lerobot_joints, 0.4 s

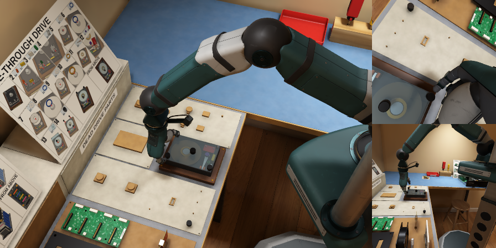R joints -55 57 84 39 -72, 385 422 85, 37 -48 -80, -49 63 -60, 49, tips 15 3 125, 15 90 125, 6 44 74. Torso joints 740. Base. Camera -340 606 1145, 59 -19 -79, -31 -95 0
{"j1.pos": -55.3, "j2.pos": 57.0, "j3.pos": 84.2, "j4.pos": 38.7, "j5.pos": -72.2, "grip.pos": 51, "thumb_x.pos": 14.8, "thumb_y.pos": 2.9, "thumb_z.pos": 124.5, "index_x.pos": 15.4, "index_y.pos": 90.1, "index_z.pos": 125.4, "middle_x.pos": 6.5, "middle_y.pos": 43.7, "middle_z.pos": 73.8, "t1.pos": 740.4, "forward.pos": 0.0, "left.pos": 0.0, "turn_left.pos": 0.0}

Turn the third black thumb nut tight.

{"j1.pos": -56.4, "j2.pos": 54.5, "j3.pos": 89.9, "j4.pos": 35.5, "j5.pos": -125.0, "grip.pos": 51, "thumb_x.pos": 14.9, "thumb_y.pos": 3.0, "thumb_z.pos": 124.5, "index_x.pos": 15.3, "index_y.pos": 89.8, "index_z.pos": 125.3, "middle_x.pos": 6.5, "middle_y.pos": 43.5, "middle_z.pos": 73.6, "t1.pos": 740.4, "forward.pos": -0.1, "left.pos": 0.0, "turn_left.pos": 0.0}
